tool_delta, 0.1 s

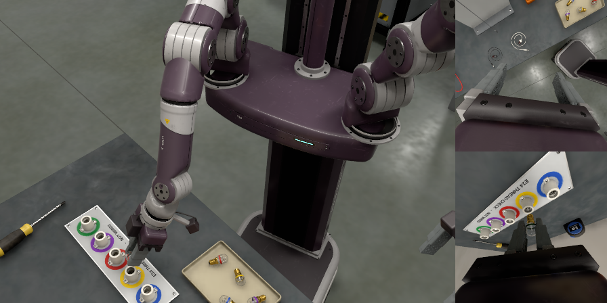R -210 962 582, -44 88 -19, 29 -6 -96, 21. L 357 733 409, -33 94 -11, -8 9 99, 94. Base. Camera 1059, 0 73 68, 100 0 0

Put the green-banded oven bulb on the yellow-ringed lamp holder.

R500496509502489488497 L500500500500500500500 B500500500
